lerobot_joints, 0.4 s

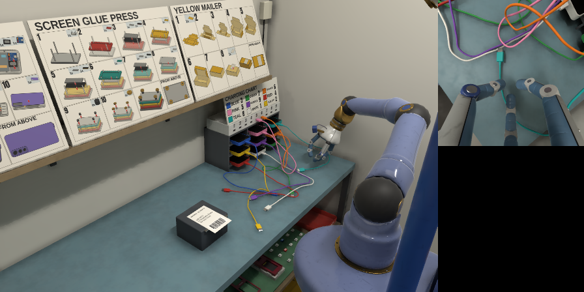R joints 90 69 63 69 -34 67 21, 435 -438 48, 33 27 -90, 51 -86 -7, 22, tips 0 -19 146, 16 9 146, -17 10 146. Torso joints 460. Base. Camera -130 816 759, 59 -67 -45, -75 -66 0
{"j1.pos": 89.8, "j2.pos": 69.0, "j3.pos": 62.8, "j4.pos": 69.1, "j5.pos": -33.6, "j6.pos": 67.0, "j7.pos": 21.4, "grip.pos": 16, "thumb_x.pos": 0.0, "thumb_y.pos": -19.3, "thumb_z.pos": 146.2, "index_x.pos": 16.5, "index_y.pos": 9.4, "index_z.pos": 146.5, "middle_x.pos": -16.9, "middle_y.pos": 9.6, "middle_z.pos": 146.3, "t1.pos": 459.6, "forward.pos": 0.0, "left.pos": 0.0, "turn_left.pos": 0.0}

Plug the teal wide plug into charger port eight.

{"j1.pos": 80.6, "j2.pos": 62.2, "j3.pos": 57.8, "j4.pos": 71.7, "j5.pos": -46.6, "j6.pos": 71.1, "j7.pos": 17.1, "grip.pos": 17, "thumb_x.pos": 0.0, "thumb_y.pos": -20.3, "thumb_z.pos": 146.2, "index_x.pos": 17.6, "index_y.pos": 9.9, "index_z.pos": 146.5, "middle_x.pos": -18.1, "middle_y.pos": 10.1, "middle_z.pos": 146.3, "t1.pos": 459.5, "forward.pos": 0.0, "left.pos": 0.0, "turn_left.pos": 0.0}
